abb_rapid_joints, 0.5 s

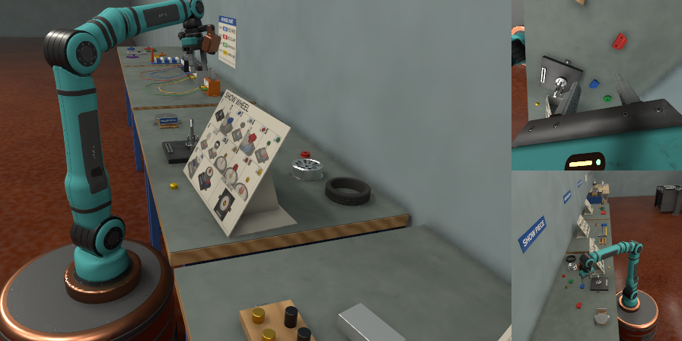R joints -61 -5 88 -10 97 91, 350 451 264, 14 -9 -99, 52 86 0, 61. Base. Camera 583 -1157 535, 0 92 -40, 100 1 4
MoveAbsJ [-61.3,-4.8,87.9,-9.6,97.2,91.3], vmax, fine, tool0;
g_MoveTo 61.1;
Set_base [0.0,0.0,0.0];

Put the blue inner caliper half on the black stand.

MoveAbsJ [-53.4,-5.0,95.9,-16.6,94.2,107.2], vmax, fine, tool0;
